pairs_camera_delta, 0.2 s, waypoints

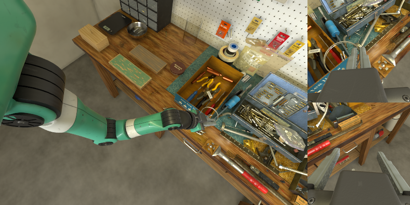R 348 465 432, 84 18 51, 7 90 -43, 80. L 257 86 642, 81 12 57, 16 89 -42, 5. Base. Camera 781, 0 -43 -90

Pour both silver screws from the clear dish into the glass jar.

R: position x=+0 y=-1 z=+0 | L: position x=+0 y=-1 z=+0 grip=+1 | base forward=+23 left=+38 turn_left=+3.0
